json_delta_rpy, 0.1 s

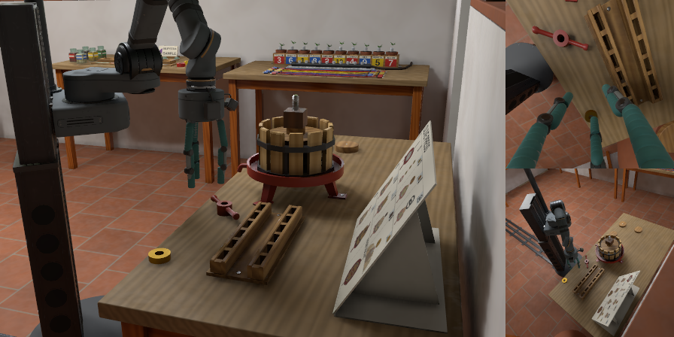R 270 -440 149, -4 -5 -100, 93 -37 -2, 66. Base. Camera 12 -1556 556, 30 90 -32, 95 -33 -2

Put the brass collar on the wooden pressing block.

{"arm": {"position": {"x": -20.7, "y": -11.7, "z": -12.9}, "rotation": {"roll": 0.6, "pitch": -0.5, "yaw": -0.9}}}
